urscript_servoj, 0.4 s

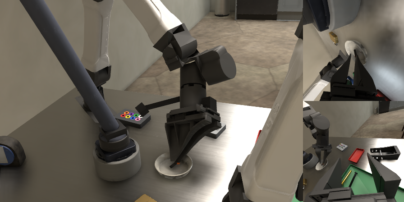R joints -36 16 138 77 23 42, 276 -250 117, 30 92 -25, 94 -33 -9, 75. L joints 66 15 121 16 50 8, 103 -74 27, -44 -59 -67, 76 15 -63, 14. Camera -183 -531 442, 41 79 -46, 86 -50 -8
servoj([-0.6358, 0.2792, 2.4107, 1.3404, 0.4100, 0.7354]) # right
rq_move(0) # right
servoj([1.1456, 0.2705, 2.1074, 0.2768, 0.8659, 0.1451]) # left
rq_move(206) # left

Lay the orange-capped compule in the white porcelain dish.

servoj([1.0995, 0.1823, 2.0411, 0.4475, 0.8415, 0.1014]) # left
rq_move(82) # left
